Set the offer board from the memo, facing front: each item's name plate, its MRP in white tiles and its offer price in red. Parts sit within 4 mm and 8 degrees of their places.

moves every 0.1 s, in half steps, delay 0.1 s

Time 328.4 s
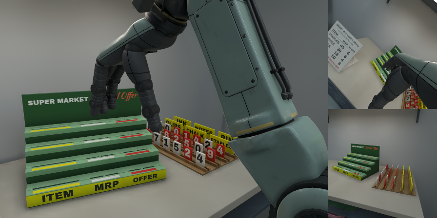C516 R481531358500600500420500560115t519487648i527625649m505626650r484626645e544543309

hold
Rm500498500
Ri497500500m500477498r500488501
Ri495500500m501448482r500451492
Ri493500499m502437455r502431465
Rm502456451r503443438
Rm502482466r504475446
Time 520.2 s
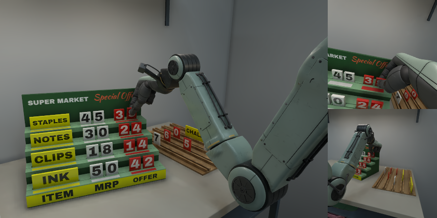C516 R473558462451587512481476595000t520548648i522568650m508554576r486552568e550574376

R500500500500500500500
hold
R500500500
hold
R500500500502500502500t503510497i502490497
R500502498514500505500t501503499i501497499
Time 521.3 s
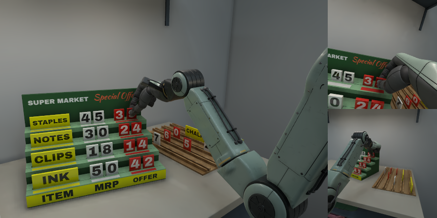C516 R473558462444578529484455588000t519546648i522571650m508554576r486552568e558579364

R500488498t500490500i499507499m500500502r500498504
R500476498t500487500i498512499m500501505r500497507
R502466496t500487500i498512500m500499506r500497508
R507462488498500500500t500488500i499511500m500498509r500499507
R512464471494500498500t500489500i499510500m500499507
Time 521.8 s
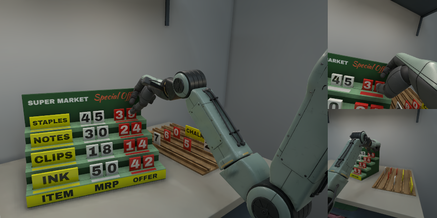C516 R474553461443576531485453587016t519533649i520582650m508554581r487549574e557578365

R519468455492500497500t500489500i500510500m500501504r500500503
R526462444490500495500t500490500i500509500m500500503
R529456436488500495500i500505500
R526456438488500495500i500501500
R524462446488498495500
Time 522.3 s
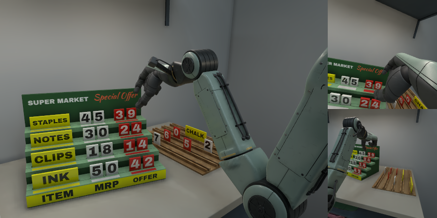C516 R479543448445579526484460590038t519518649i519596650m508553589r487548579e555578366

R517470459490498495500
R512480473
hold
hold
R500500500
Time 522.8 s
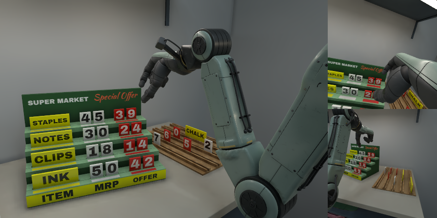C516 R484536438447582521483465592039t519516649i520596650m508552589r487548579e552576368

hold
hold
hold
hold
hold
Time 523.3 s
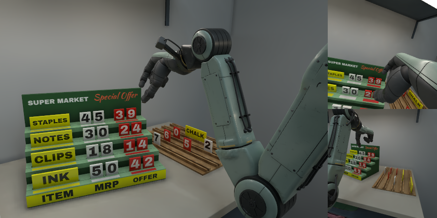C516 R484536438447582521482466592039t519516649i520596650m508552589r487548579e552576369

hold
hold
hold
hold
hold
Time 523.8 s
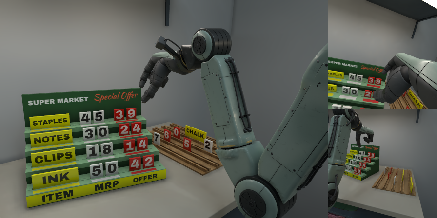C516 R484536438447582520482466592039t519516649i520596650m508552589r487548579e552576369

done
